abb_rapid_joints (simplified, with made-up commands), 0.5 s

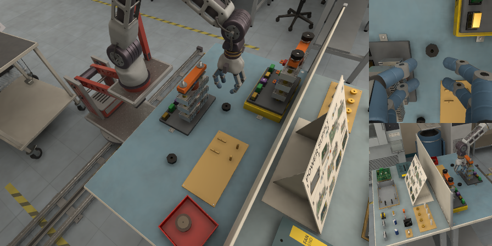R joints -7 20 101 0 59 7, 826 61 156, -1 0 -100, 100 -1 -1, 39, tips 18 -27 146, 18 27 146, -18 27 146, -18 -27 146. Torso joints 320. Camera 1057 -511 766, -37 44 -82, 83 56 -8
MoveAbsJ [-6.8,19.6,101.5,-0.2,59.4,7.5], v10, fine, tool0;
g_MoveTo 38.8;
Set_thumb [18.2,-27.5,146.5];
Set_index [18.4,27.3,146.5];
Set_middle [-18.4,26.9,146.4];
Set_ring [-18.4,-27.1,146.2];
Set_torso [319.9];

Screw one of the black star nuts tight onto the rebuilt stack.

MoveAbsJ [-7.1,25.9,106.9,-0.2,47.1,7.7], v200, fine, tool0;
g_MoveTo 39.9;
Set_thumb [18.2,-27.0,146.4];
Set_index [18.4,27.8,147.3];
Set_middle [-18.4,27.0,146.4];
Set_ring [-18.4,-28.1,146.0];
